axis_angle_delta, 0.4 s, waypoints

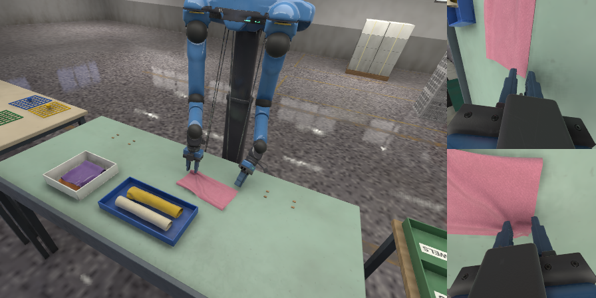R 431 -31 47, 12 0 -99, 14 -99 1, 34. L 396 226 33, 70 -17 -70, -67 17 -72, 18. Base. Camera 1186 443 824, -76 -30 -58, -42 90 8

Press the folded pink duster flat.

right position: 0.1 0.3 4.4; rotation: -0.31 0.01 -0.95 0.1
left position: -1.1 0.0 3.9; rotation: 0.22 0.98 0.00 4.1; gripper: 2.9
base: 0.0 0.0 0.0
